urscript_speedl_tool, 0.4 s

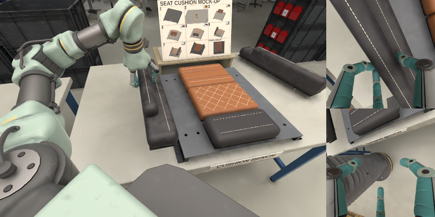R 412 304 98, -39 88 26, 73 47 -49, 100, tips 0 -58 147, 50 29 147, -50 29 147. L -86 351 488, 5 99 16, 98 -8 19, 41, tips 0 45 146, 9 -18 140, -9 -18 140. Base. Head 34 46. Camera 520, 0 72 69, 100 0 0

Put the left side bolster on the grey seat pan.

speedl(in_tool([0.001, 0.001, 0.000, 0.00, 0.00, 0.00]), a=5) # right
rq_move(76) # right
set_thumb([0.000, 0.000, 0.000]) # right
set_index([0.000, 0.000, 0.000]) # right
set_middle([0.000, 0.000, 0.000]) # right
speedl(in_tool([-0.024, 0.177, 0.015, 0.00, 0.00, 0.00]), a=5) # left
rq_move(209) # left
set_thumb([0.000, 0.000, 0.000]) # left
set_index([0.000, 0.000, 0.000]) # left
set_middle([0.000, 0.000, 0.000]) # left
set_base([0.000, 0.000, 0.000])
set_head([0.00, 0.00])
